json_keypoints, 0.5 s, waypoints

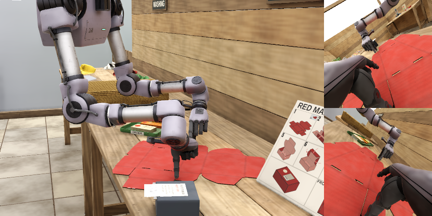R 443 -169 38, 2 24 -97, 9 97 24, 70, tips 16 -11 123, 26 105 125, 5 43 74, -11 40 66, -27 38 60. L 442 118 38, 2 -24 -97, -8 97 -24, 68, tips 17 9 123, 26 -105 125, 5 -43 75, -11 -40 66, -27 -38 60. Base. Camera 653 -1371 523, -22 95 -23, 97 23 1
{"right": {"points": [440.6, -197.5, 154.7, 439.2, -212.3, 27.4, 447.4, -125.3, 49.0], "thumb": [16.0, -10.7, 123.0], "index": [25.9, 105.1, 124.5], "middle": [5.0, 43.4, 74.0], "ring": [-11.3, 39.8, 66.2], "little": [-27.1, 37.7, 59.5]}, "left": {"points": [439.9, 146.9, 154.3, 438.8, 160.6, 27.3, 445.7, 75.4, 48.5], "thumb": [16.6, 8.7, 123.2], "index": [25.9, -105.1, 124.5], "middle": [5.0, -43.4, 74.6], "ring": [-11.3, -39.9, 66.1], "little": [-27.1, -37.7, 59.5]}, "base": [0.0, 0.0, 0.000]}

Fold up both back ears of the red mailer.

{"right": {"points": [443.7, -201.2, 164.9, 442.3, -216.3, 37.5, 450.6, -128.3, 59.5], "thumb": [14.9, -11.9, 122.9], "index": [25.9, 104.4, 124.4], "middle": [5.0, 43.4, 73.9], "ring": [-11.2, 39.8, 66.1], "little": [-26.7, 37.7, 60.2]}, "left": {"points": [442.9, 150.0, 164.7, 441.3, 165.0, 37.2, 448.5, 76.8, 59.3], "thumb": [15.4, 12.1, 122.9], "index": [25.9, -104.4, 124.4], "middle": [5.0, -42.9, 75.4], "ring": [-11.2, -39.9, 66.0], "little": [-26.7, -37.7, 60.2]}, "base": [0.1, 0.0, 0.000]}
